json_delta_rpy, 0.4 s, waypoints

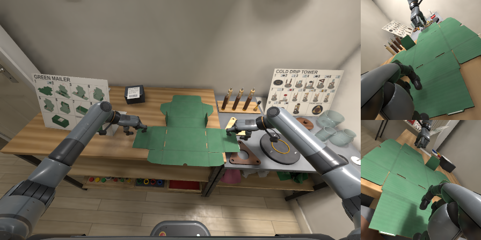R 544 -292 827, 4 15 -99, 36 92 16, 27, tips 17 17 108, 27 76 109, 6 44 75, -13 40 66. L 570 232 827, 4 -14 -99, -26 95 -14, 27, tips 17 -17 108, 27 -76 109, 6 -44 75, -13 -40 67. Base. Head 0 49. Camera 129 0 1433, 66 0 -75, 0 -100 0

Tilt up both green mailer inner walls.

{"right": {"position": {"x": 2.5, "y": 2.9, "z": -22.1}, "rotation": {"roll": -0.2, "pitch": 0.0, "yaw": 0.0}, "thumb": {"thumb_x": 0.1, "thumb_y": -0.2, "thumb_z": 0.0}, "index": {"index_x": 0.5, "index_y": 0.0, "index_z": 0.0}, "middle": {"middle_x": 0.0, "middle_y": -0.6, "middle_z": 0.1}, "ring": {"ring_x": -0.2, "ring_y": 0.3, "ring_z": 0.0}}, "left": {"position": {"x": 0.8, "y": -2.7, "z": -22.2}, "rotation": {"roll": 0.1, "pitch": 0.0, "yaw": 0.0}, "thumb": {"thumb_x": 0.1, "thumb_y": 0.2, "thumb_z": 0.0}, "index": {"index_x": -0.5, "index_y": -0.1, "index_z": -0.1}, "middle": {"middle_x": 0.0, "middle_y": -0.2, "middle_z": -0.4}, "ring": {"ring_x": -0.1, "ring_y": 0.1, "ring_z": -0.6}}}
